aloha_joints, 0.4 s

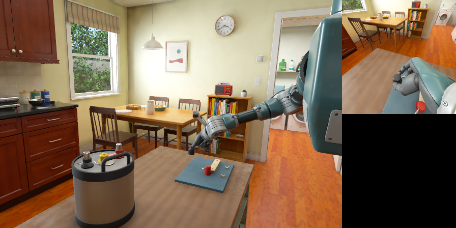R joints 20 69 -47 102 10 -65 146, 532 -446 942, 59 7 -81, 12 -99 0, 9, tips 15 30 124, 15 65 125, 6 44 68, -10 40 60, -21 40 54. Torso joints 827. Base. Camera 147 521 1310, 46 -87 -19, -88 -47 2
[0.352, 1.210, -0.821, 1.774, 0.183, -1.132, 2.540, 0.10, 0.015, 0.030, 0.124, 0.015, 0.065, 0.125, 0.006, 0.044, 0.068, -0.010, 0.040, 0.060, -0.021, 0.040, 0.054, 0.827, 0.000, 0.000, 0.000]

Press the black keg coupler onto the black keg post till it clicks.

[0.474, 1.161, -0.821, 1.937, 0.249, -1.190, 2.310, 0.00, 0.016, 0.047, 0.119, 0.017, 0.050, 0.121, 0.006, 0.044, 0.063, -0.010, 0.041, 0.057, -0.021, 0.041, 0.051, 0.828, 0.000, 0.000, 0.000]
